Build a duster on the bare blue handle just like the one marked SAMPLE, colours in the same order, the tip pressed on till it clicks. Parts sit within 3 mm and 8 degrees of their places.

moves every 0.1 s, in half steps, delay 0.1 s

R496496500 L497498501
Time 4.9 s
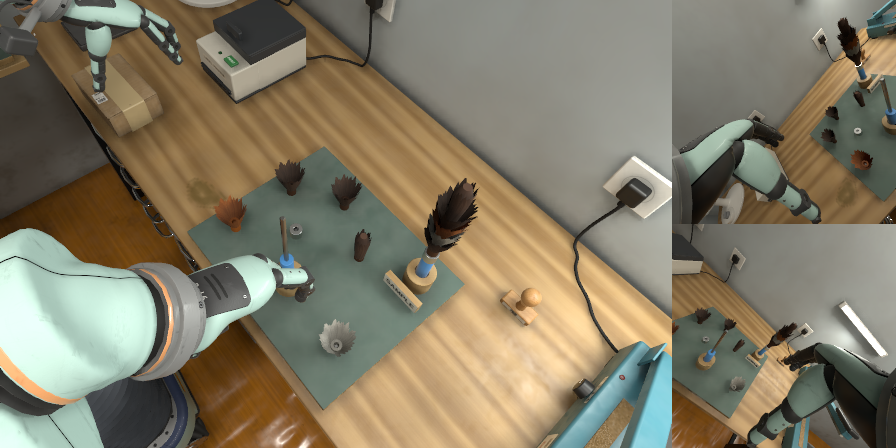C560 R487594280500600500582500557081t513490603i518589604m503590605e464594207 L445601360500600500418500442080t513510603i518411604m503410605e373572398

B504496500
B513487500
R504500500 L503498499 B523477499
B530471499
B530471500
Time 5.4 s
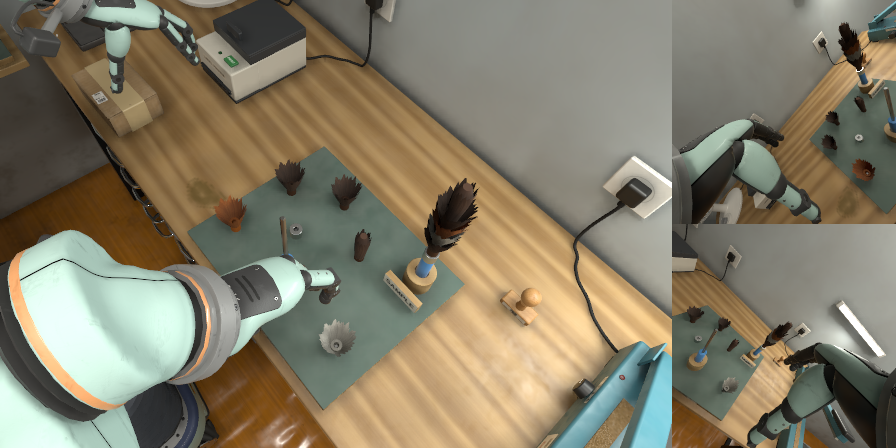C560 R503594277499600500582501557081t513490603i518589604m503590605e476594205 L461601358500600500418500442080t513510603i518411604m503410605e386572396

B523477500
B512488499
hold
hold
hold
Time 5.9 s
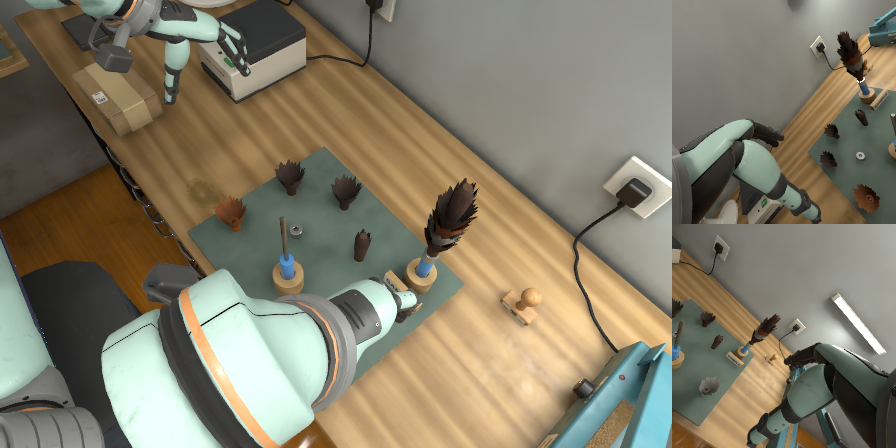C560 R507593276500600500582500557081t513490603i518589604m503590605e484593203 L465600357500600500418501443080t513510603i518411604m503410605e393571395

hold
hold
hold
hold
hold
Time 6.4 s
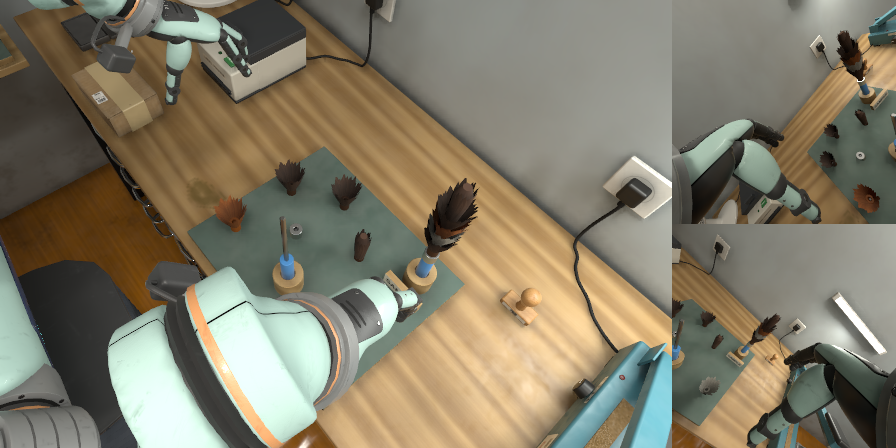C560 R508594276500600500582500557081t513490603i518589604m503590605e484594203 L467601356500600500418500443080t513510603i518411604m503410605e395571395

hold
hold
R498488499e502494501 L498488499e496488495
R493472496501500498500e498478499 L495472497501500498500e482464486
R488454496e493460496 L489454494e478446482
